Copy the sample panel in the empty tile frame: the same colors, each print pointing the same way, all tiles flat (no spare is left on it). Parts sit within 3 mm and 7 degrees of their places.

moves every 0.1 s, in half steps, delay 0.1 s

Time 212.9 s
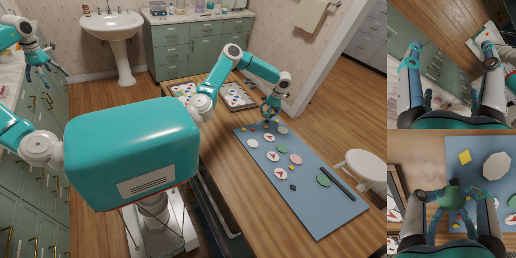C548 R613671447500600500464500407043t500473623i529500623m500530623r470500623e544598458 L340623432500600500591500542126t500573623i573500623m500427623r427500623e326581361

R436496577499504502500e429516527
R436498577
R436498577
R436496577502502501500
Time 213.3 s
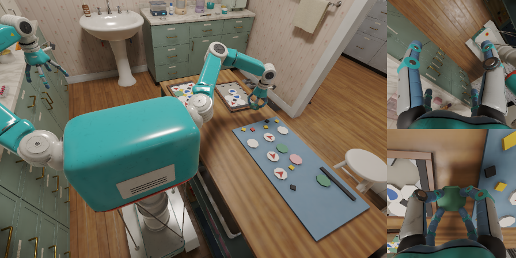C548 R599671464499600500461500408043t500473623i529500623m500530623r470500623e528600464 L340623432500600500591500542126t500573623i573500623m500427623r427500623e326581361

R436496575
R436498575500502500500
R438498578
R438500578500502500500
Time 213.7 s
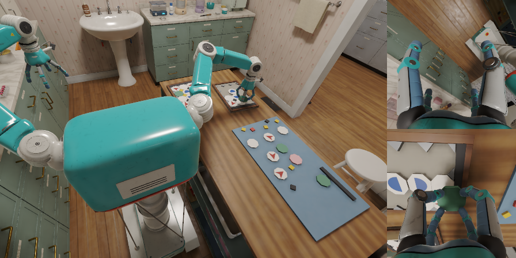C548 R584671482499600500460500408043t500473623i529500623m500530623r470500623e515601466 L340623432500600500591500542126t500573623i573500623m500427623r427500623e326581361

R436504575
R440516570502502501500
R446526563
R458528552500502500500
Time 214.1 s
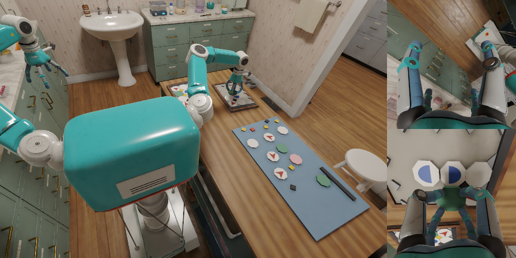C548 R570673499499600500459500409043t500473623i529500623m500530623r470500623e507605467 L340623432500600500591500542126t500573623i573500623m500427623r427500623e326581361

R468522538
R481514522
R491506510
R497500503
